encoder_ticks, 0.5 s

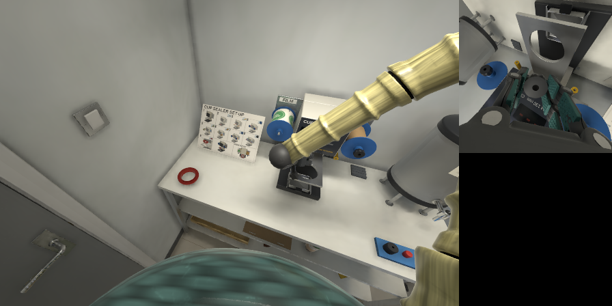R joints 128 25 27 130 57 83 -48, 662 -287 288, 54 -62 -57, 57 76 -30, 38. Torso joints 770. Base. Camera 131 6 840, 70 5 -72, 7 -100 0
3499,2329,2359,3529,2694,2992,1507,38,770,0,0,2048

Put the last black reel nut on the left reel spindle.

3486,2204,2308,3520,2477,3000,1403,0,771,0,0,2048
